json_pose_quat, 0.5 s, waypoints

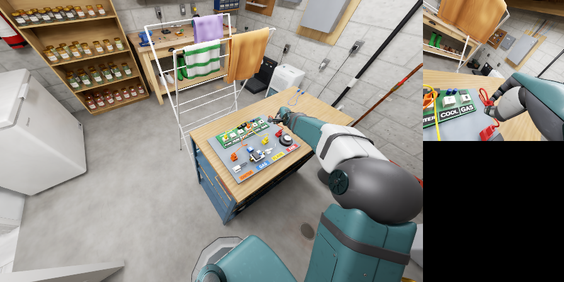R 576 529 144, 15 30 -94, 78 54 30, 1, tips 15 36 124, 16 60 126, 7 44 64. Base. Head 58 52. Camera -21 237 684, 33 52 -79, 85 -53 0
{"arm": {"position": [0.576, 0.529, 0.144], "rotation": [0.003, -0.445, -0.879, -0.172], "gripper": 0.001, "thumb": [0.015, 0.036, 0.124], "index": [0.016, 0.060, 0.126], "middle": [0.007, 0.044, 0.064]}, "base": [0.000, 0.000, 0.000], "head": [1.013, 0.908]}

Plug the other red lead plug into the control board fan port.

{"arm": {"gripper": 0.000, "thumb": [0.016, 0.044, 0.122], "index": [0.017, 0.052, 0.123]}, "base": [-0.115, 0.000, 0.001], "head": [1.010, 0.907]}
